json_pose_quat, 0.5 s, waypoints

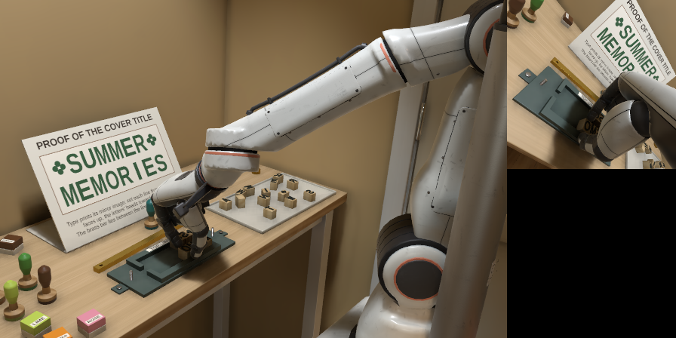R 471 117 39, 6 -24 -97, 100 4 5, 15, tips 22 41 176, 22 91 177, 10 64 89, -14 60 79, -33 60 72. Base. Camera -209 731 571, 60 -71 -37, -75 -66 5
{"arm": {"position": [0.471, 0.117, 0.039], "rotation": [0.107, 0.689, 0.714, -0.066], "gripper": 0.015, "thumb": [0.022, 0.041, 0.176], "index": [0.022, 0.091, 0.177], "middle": [0.010, 0.064, 0.089], "ring": [-0.014, 0.060, 0.079], "little": [-0.033, 0.060, 0.072]}, "base": [0.000, 0.000, 0.000]}

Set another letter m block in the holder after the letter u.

{"arm": {"position": [0.473, 0.111, 0.067], "gripper": 0.020, "thumb": [0.021, 0.035, 0.177], "index": [0.021, 0.098, 0.178], "middle": [0.009, 0.062, 0.099], "ring": [-0.014, 0.058, 0.090], "little": [-0.030, 0.056, 0.079]}}
